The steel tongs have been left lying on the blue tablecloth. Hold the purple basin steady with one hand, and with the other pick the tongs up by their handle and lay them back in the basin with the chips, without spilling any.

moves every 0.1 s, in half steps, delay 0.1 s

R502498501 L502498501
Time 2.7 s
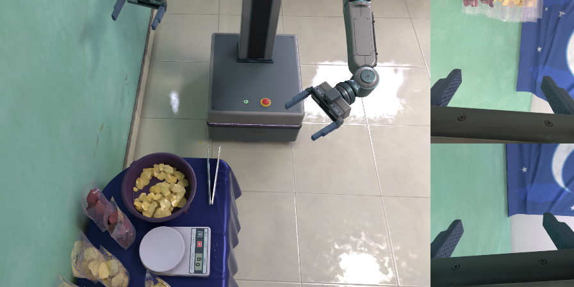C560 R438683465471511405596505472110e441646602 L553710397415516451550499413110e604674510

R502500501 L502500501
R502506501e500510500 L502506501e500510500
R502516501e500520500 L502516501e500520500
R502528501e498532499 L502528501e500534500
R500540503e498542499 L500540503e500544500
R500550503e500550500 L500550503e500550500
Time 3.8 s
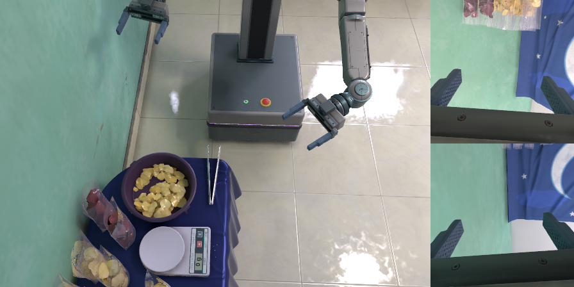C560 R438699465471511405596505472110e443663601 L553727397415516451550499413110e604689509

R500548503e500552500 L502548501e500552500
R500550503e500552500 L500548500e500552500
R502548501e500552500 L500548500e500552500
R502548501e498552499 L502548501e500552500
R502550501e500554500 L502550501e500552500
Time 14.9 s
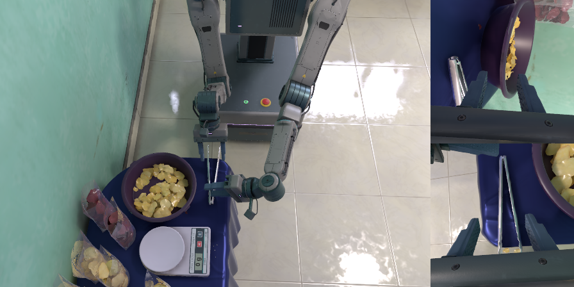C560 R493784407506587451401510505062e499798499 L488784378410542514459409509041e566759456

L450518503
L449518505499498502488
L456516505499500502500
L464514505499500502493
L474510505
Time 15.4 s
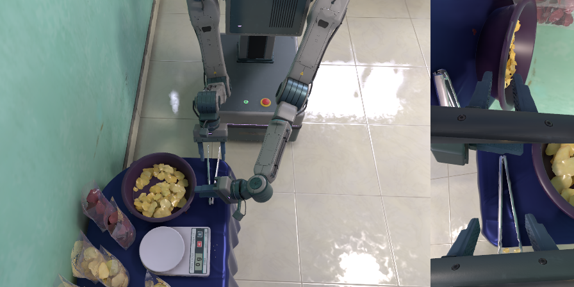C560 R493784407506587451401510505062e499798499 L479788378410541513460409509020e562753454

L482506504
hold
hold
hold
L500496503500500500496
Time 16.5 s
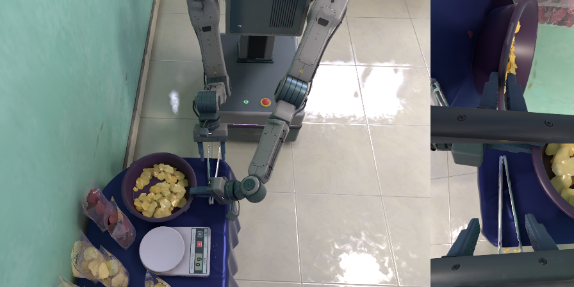C560 R493784407506587451401510505062e499798499 L475789379410541513460409509011e561750453

hold
L503500502500500500497
hold
L503500502
hold
hold
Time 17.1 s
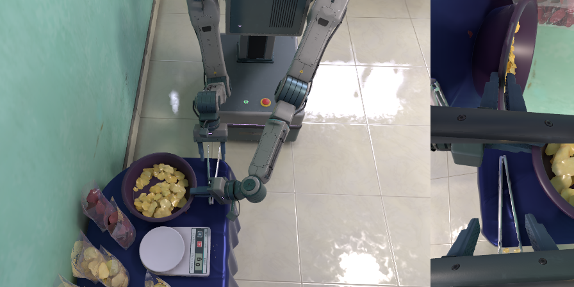C560 R493784407506587451401510505062e499798499 L475789379409540513461408509009e561750453

hold
R499510494
R496526485
R495550474499502502500
R493566462498502503496
R497572460
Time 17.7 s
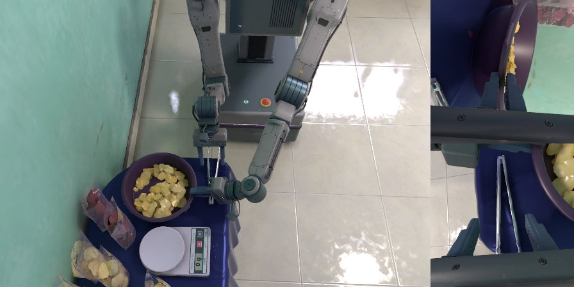C560 R493791403505587450401510506062e498799501 L475789379409540513461408509009e561750453

R499566462499500502484
R501552471
R501536478
R502520487
hold
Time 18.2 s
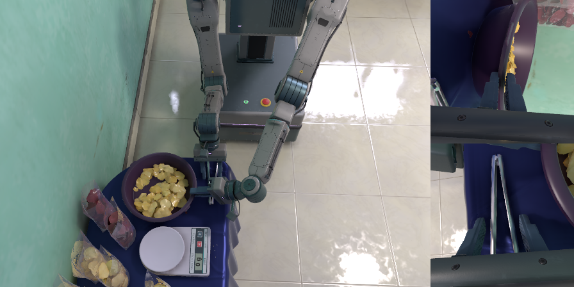C560 R492802397505587450401509506046e496800502 L475789379409540513461408509009e561750453

R501500498
R500498500499500502481
hold
hold
hold
R500498500500500500497
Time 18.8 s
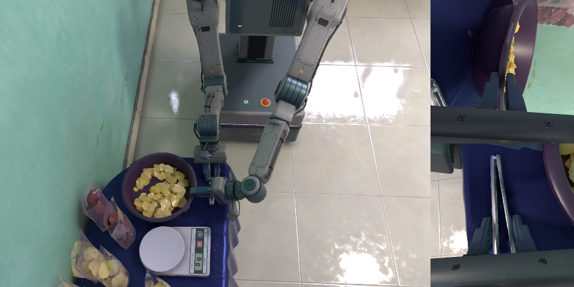C560 R492803396504586450401508506027e496800502 L475789379409540513461408509009e561750453

hold
R500498500500500500490
R500498500500500500490
R502498501500500500492
hold
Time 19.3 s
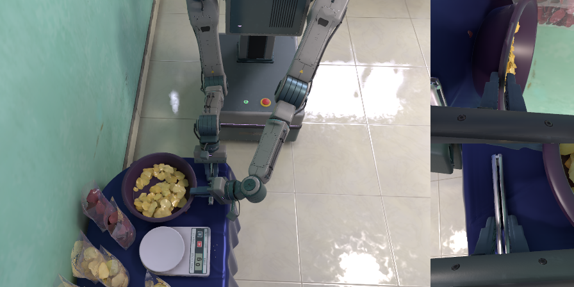C560 R492803396504586450401508506012e496800502 L475789379409540513461408509009e561750453

R502498501500500500494
R500498500500500500494
R500498500500500500494
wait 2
R501494506
R502488511
R500478527
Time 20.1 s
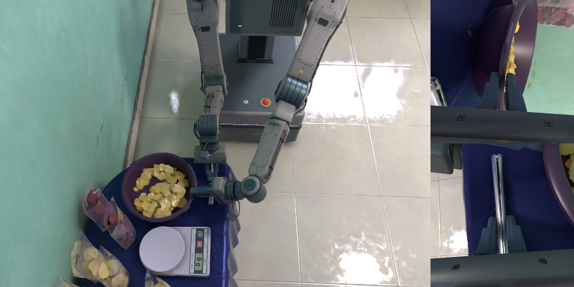C560 R492803397504586450401508506012e496800502 L475789379409540513461408509009e561750453

R499468542
R497460560
R496450569
R491434566498500499500
R483418547497502500500
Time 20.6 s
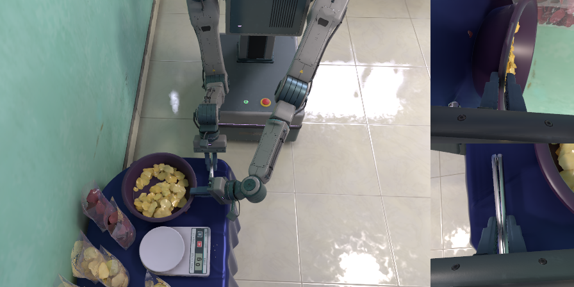C560 R492795407504586450401508506012e498802507 L475789379409540513461408509009e561750453

R464408521496502502500
R446406495495502504500
R420416473492502504500
R403432460490502503500
R391448446489502504500
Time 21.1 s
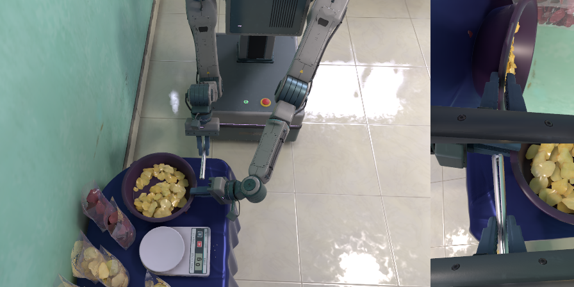C560 R482778409502584446400507507012e481799497 L475789379409540513461408509009e561750453

R389460435488502506500
R395472420488504506500
R402482407485504506500
R412494400484504505500
R421504399482504507500
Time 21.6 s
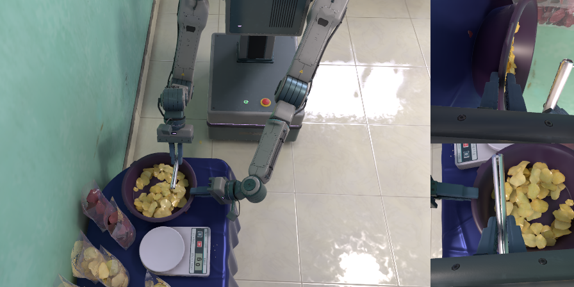C560 R459772393498580439400504508012e456791490 L475789379409540513461408509009e561750453

R434516408482504507500
R447524421484504508500
R463526443485504506500
R479522462
R490514480493502502500
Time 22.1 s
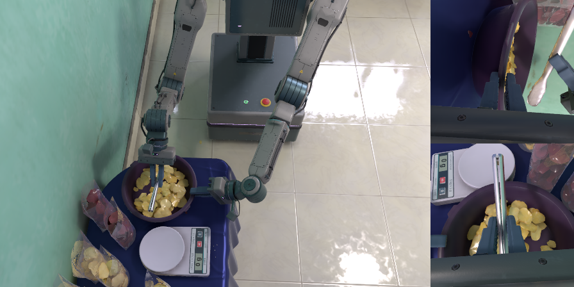C560 R447775377493573432401501511012e452788487 L475789379409540513461408509009e561750453

hold
hold
hold
hold
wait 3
R503496500
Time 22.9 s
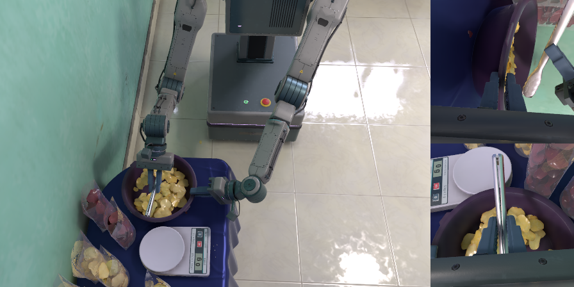C560 R446777374492571430401500512012e452788488 L475789379409540513461408509009e561750453

hold
hold
R502496501
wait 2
R502504501
R502514501502500501500
R500530500
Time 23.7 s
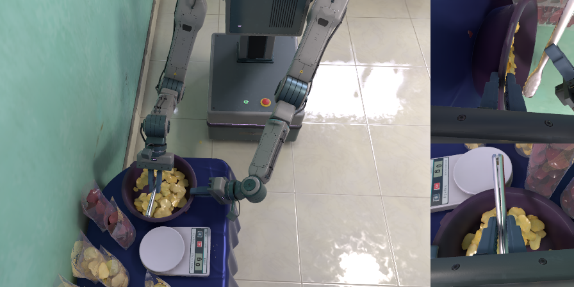C560 R446778374492571430401500512012e453788488 L475789379409540513461408509009e561750453

R500540500503500500500
R500546500503500500500
R501544498
R500536500
R500528500
